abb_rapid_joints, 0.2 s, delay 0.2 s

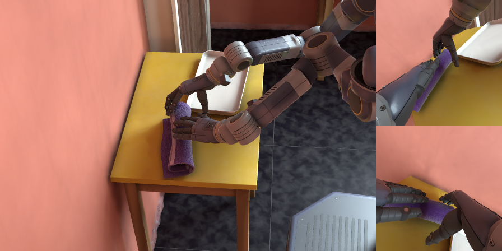R joints 25 35 -63 86 15 -54 44, 580 -14 793, 16 32 -93, 98 8 19, 96, tips 15 -12 123, 21 104 125, 4 106 125, -13 106 121, -28 104 102. L joints -62 69 113 102 -12 -71 -85, 503 77 779, 12 -22 -97, -91 37 -20, 30, tips 56 -103 76, 27 -144 97, 5 -153 102, -17 -142 102, -40 -123 85. Torso joints 511. Base. Camera 224 1228 2008, 20 -69 -70, -97 -21 -7
T_ROB_R: MoveAbsJ [25.4,35.2,-63.0,86.5,15.2,-53.5,43.6], vmax, fine, tool0;
T_ROB_R: g_MoveTo 96.0;
T_ROB_R: Set_thumb [15.0,-11.9,122.9];
T_ROB_R: Set_index [20.8,104.5,124.6];
T_ROB_R: Set_middle [3.8,106.0,125.4];
T_ROB_R: Set_ring [-12.8,106.4,121.3];
T_ROB_R: Set_little [-28.4,104.4,102.2];
T_ROB_L: MoveAbsJ [-61.9,69.4,113.1,101.7,-12.0,-71.4,-84.6], vmax, fine, tool0;
T_ROB_L: g_MoveTo 30.5;
T_ROB_L: Set_thumb [55.5,-102.9,76.2];
T_ROB_L: Set_index [27.3,-143.7,97.0];
T_ROB_L: Set_middle [4.8,-153.1,101.5];
T_ROB_L: Set_ring [-16.9,-141.6,101.7];
T_ROB_L: Set_little [-39.8,-123.0,85.5];
Set_torso [511.2];
Set_base [0.0,0.0,0.0];

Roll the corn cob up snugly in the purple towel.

T_ROB_R: MoveAbsJ [25.3,35.4,-63.0,86.2,15.3,-53.4,43.6], vmax, fine, tool0;
T_ROB_R: Set_thumb [15.1,-11.9,123.3];
T_ROB_R: Set_index [20.7,105.4,124.7];
T_ROB_R: Set_middle [3.8,106.2,125.3];
T_ROB_R: Set_ring [-12.7,106.0,122.0];
T_ROB_R: Set_little [-28.4,104.6,102.2];
T_ROB_L: MoveAbsJ [-65.2,65.6,118.0,102.2,-5.4,-70.5,-87.7], vmax, fine, tool0;
T_ROB_L: g_MoveTo 30.0;
T_ROB_L: Set_thumb [55.4,-103.5,75.1];
T_ROB_L: Set_index [27.2,-143.2,97.4];
T_ROB_L: Set_middle [4.8,-153.2,102.0];
T_ROB_L: Set_ring [-17.4,-144.4,98.0];
T_ROB_L: Set_little [-39.7,-123.1,85.6];
Set_base [-0.2,0.0,0.0];
